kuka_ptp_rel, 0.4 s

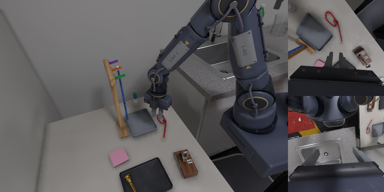R joints -73 23 -27 69 -4 105 46, 308 26 538, 0 0 -100, 0 100 0, 110. L joints 55 9 -6 118 -19 34 88, 209 512 165, -1 5 -100, -70 -71 -3, 20. Torso joints 531. Camera -294 658 717, 76 -14 -64, -23 -97 -7

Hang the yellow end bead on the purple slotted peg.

R: PTP_REL {A1 0.01, A2 -0.08, A3 -0.01, A4 0.10, A5 -0.02, A6 -0.04, A7 -0.02}
L: PTP_REL {A1 5.35, A2 11.89, A3 -0.25, A4 1.76, A5 1.25, A6 -13.02, A7 4.04}
